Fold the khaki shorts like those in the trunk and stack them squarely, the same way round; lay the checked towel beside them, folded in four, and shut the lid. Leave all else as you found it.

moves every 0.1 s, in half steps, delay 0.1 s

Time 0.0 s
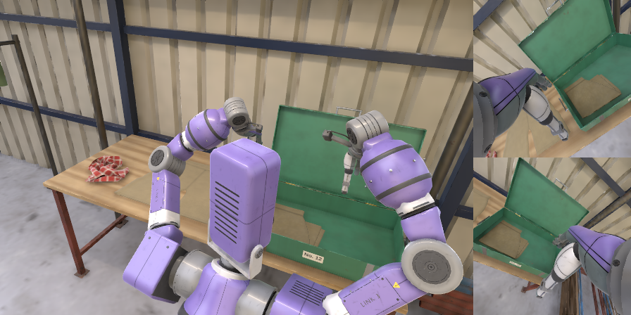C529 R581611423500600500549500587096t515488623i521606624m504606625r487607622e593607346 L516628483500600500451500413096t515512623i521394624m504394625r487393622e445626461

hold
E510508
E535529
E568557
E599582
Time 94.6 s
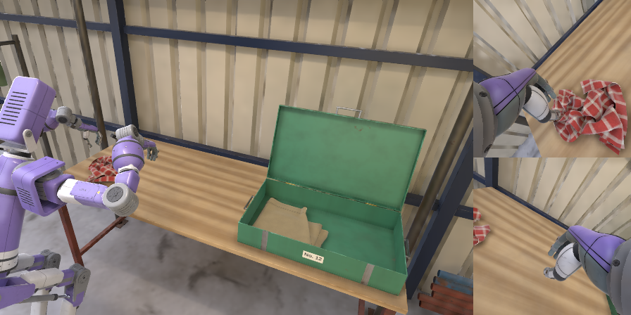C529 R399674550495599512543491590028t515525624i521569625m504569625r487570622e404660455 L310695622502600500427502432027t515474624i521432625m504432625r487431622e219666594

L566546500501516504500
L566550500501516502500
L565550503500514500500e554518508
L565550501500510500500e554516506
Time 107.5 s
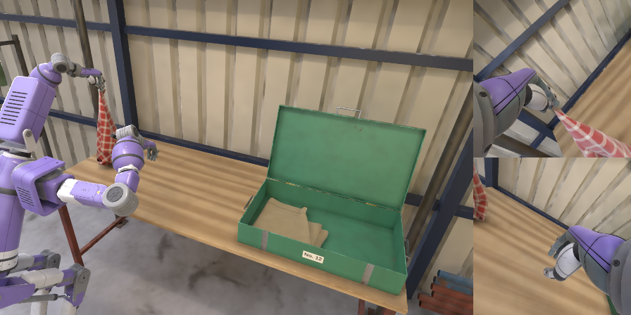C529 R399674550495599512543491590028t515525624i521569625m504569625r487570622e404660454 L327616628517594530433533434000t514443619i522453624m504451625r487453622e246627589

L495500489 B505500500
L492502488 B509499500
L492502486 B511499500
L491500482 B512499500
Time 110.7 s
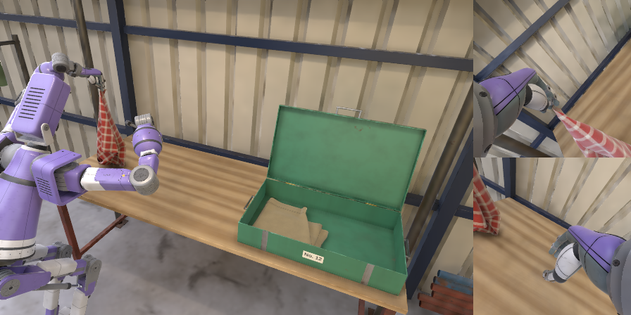C529 R396674580478597505527502596039t515520624i521574625m504574625r487575622e416660487 L327616629517594530433533434000t514443619i522453624m504451625r487453622e246628604

R453504561493480521500
R453504556495480518500e494500570
R454506552495478518500e491502567
R456506550495478520500e489508565
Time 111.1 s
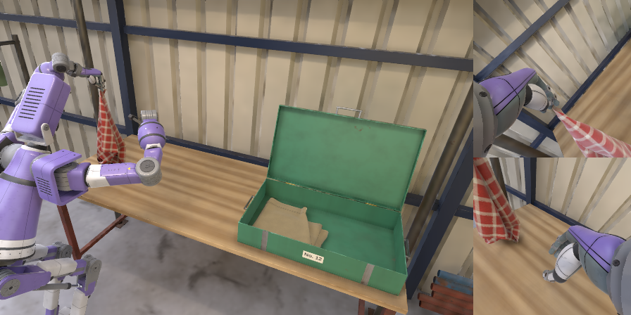C529 R385675593464593495511510599039t515520624i521574625m504574625r487575622e416661504 L327616629517594530433533434000t514443619i522453624m504451625r487453622e246628604

R455508548493480521500e485506566
R451506547495480520500
R444508547495478520500
R441512550495478520500
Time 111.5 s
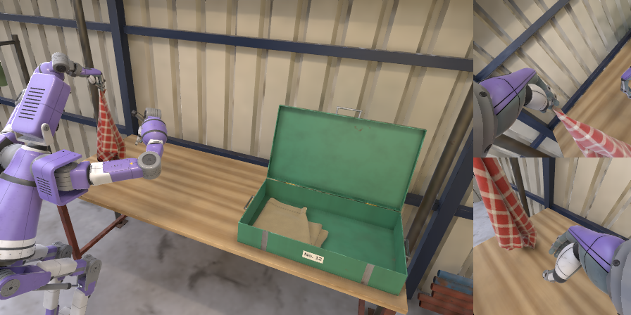C529 R374676603452586484492514599039t515520624i521574625m504574625r487575622e413663518 L327616629517594530433533434000t514443619i522453624m504451625r487453622e246628604

R437516551493480519500
R437518549493480519500
R438518546495478520500
R443520543495480520500
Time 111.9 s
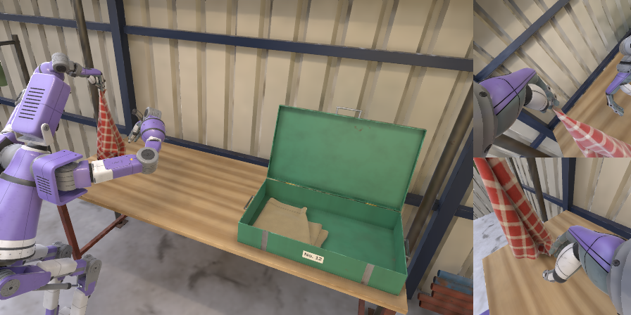C529 R360679613443577471474517595039t515520624i521574625m504574625r487575622e405666534 L327616629517594530433533434000t514443619i522453624m504451625r487453622e246628604

R447522540495480518500
R459518530495484514500
R472512518497490511500e474502528
R488506508
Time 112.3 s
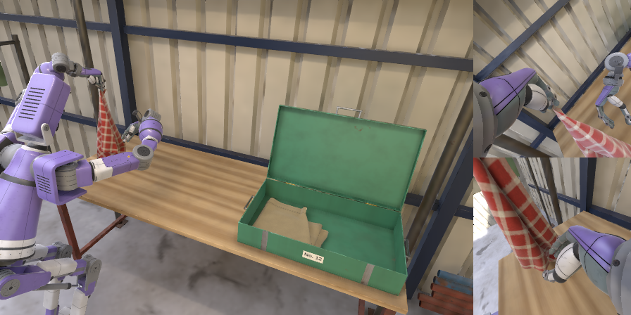C529 R349683620439567459458516589039t515520624i521574625m504574625r487575622e395670548 L327616629517594530433533434000t514443619i522453624m504451625r487453622e246628604

R498502501501498502500
hold
R500500500
Rt500498500i500502500m500502500r501502500
R494504502
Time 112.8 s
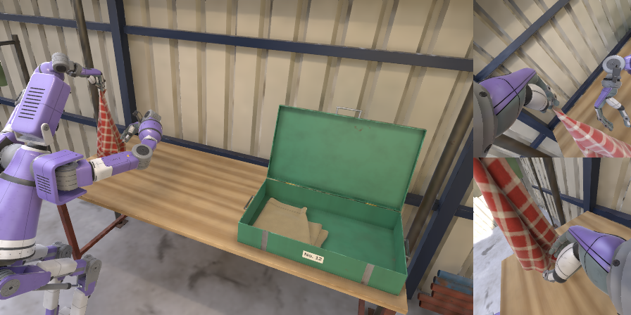C529 R349683620438567458457516589039t515520624i521574625m504574625r487575622e394670549 L327616629517594530433533434000t514443619i522453624m504451625r487453622e246628604

R488510501
R479518500
R476522496
R475524492
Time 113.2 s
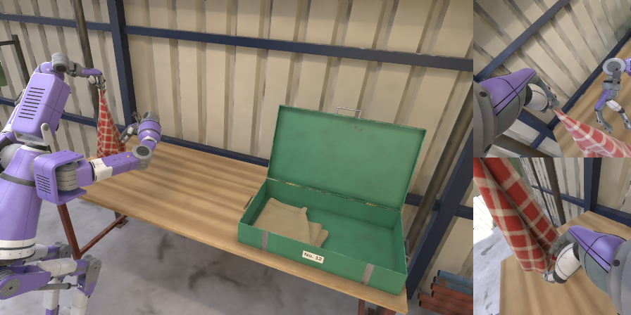C529 R345686620438567459457516589043t515518624i521576625m504576625r488577622e394672548 L327616629517594530433533434000t514443619i522453624m504451625r487453622e246628604

R478524489
R478524487
R479524485
R479522483
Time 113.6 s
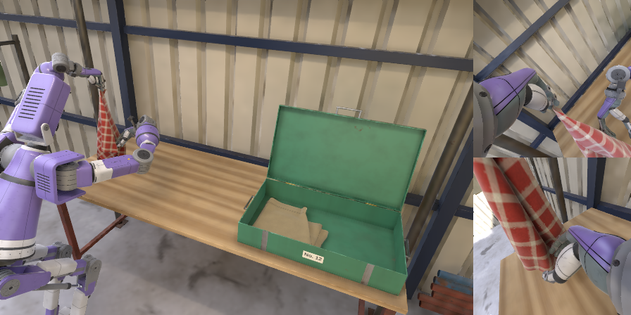C529 R340691618438567459457516589043t515518624i521576625m504576625r488577622e395676546 L327616629517594530433533434000t514443619i522453624m504451625r487453622e246628604

R482520480
R487516485
R490512488
R495506495
